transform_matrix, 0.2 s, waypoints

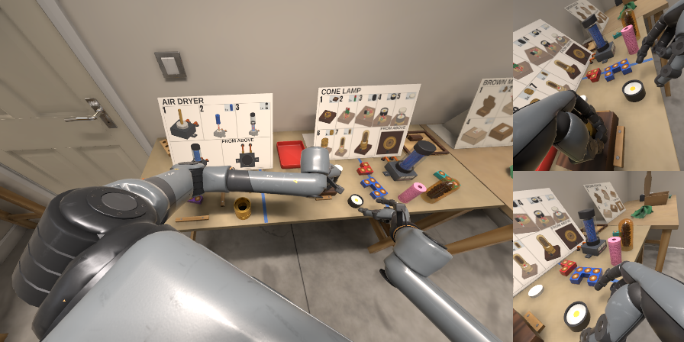R 533 -186 54, 42 57 -71, 74 -67 -10, 43, tips 17 6 123, 27 87 125, 6 44 75, -13 41 67. L 542 -25 45, -4 -7 -100, -93 37 1, 0, tips 9 -37 122, 24 -55 123, 6 -45 63, -14 -43 56. Base. Head 28 52. Camera 115 36 587, 54 29 -79, 48 -88 0
right matrix: 0.528 0.738 0.420 0.533 0.479 -0.668 0.570 -0.186 0.701 -0.100 -0.706 0.054; gripper: 0.043; thumb: 0.017 0.006 0.123; index: 0.027 0.087 0.125; middle: 0.006 0.044 0.075; ring: -0.013 0.041 0.067
left matrix: -0.371 -0.928 -0.043 0.542 -0.925 0.374 -0.068 -0.025 0.079 0.014 -0.997 0.045; gripper: 0.000; thumb: 0.009 -0.037 0.122; index: 0.024 -0.055 0.123; middle: 0.006 -0.045 0.063; ring: -0.014 -0.043 0.056
base: 0.000 0.000 0.000
head: 0.496 0.905

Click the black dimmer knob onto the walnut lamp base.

right matrix: 0.529 0.738 0.419 0.534 0.479 -0.668 0.570 -0.186 0.700 -0.100 -0.707 0.054; ring: -0.013 0.040 0.067
left matrix: -0.371 -0.928 -0.042 0.543 -0.925 0.373 -0.067 -0.024 0.078 0.014 -0.997 0.043; thumb: 0.020 -0.062 0.112; index: 0.022 -0.033 0.112
base: 0.000 0.000 0.001
